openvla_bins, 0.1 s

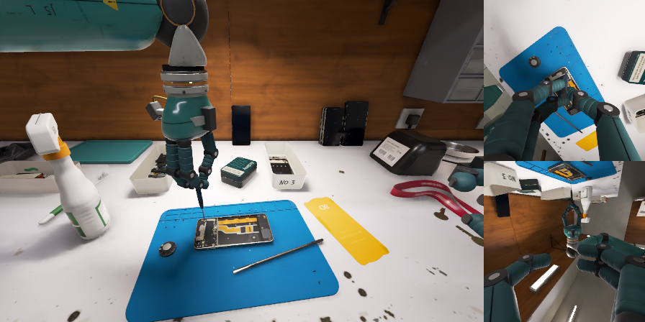R 220 34 180, -87 -23 43, -49 42 -76, 33, tips 0 -26 130, 12 25 131, -12 24 131. L -77 35 319, -1 88 48, 47 -42 77, 0, tips 0 9 145, 12 -7 147, -12 2 144. Base. Head -1 29. Camera 1047, 0 -88 -48

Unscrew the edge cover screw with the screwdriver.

128 128 128 128 128 128 68 128 128 128 128 128 128 128 128 128 129 128 128 129 102 114 0 128 128 128 128 128 128 128 128 128 128 128 128 128 128
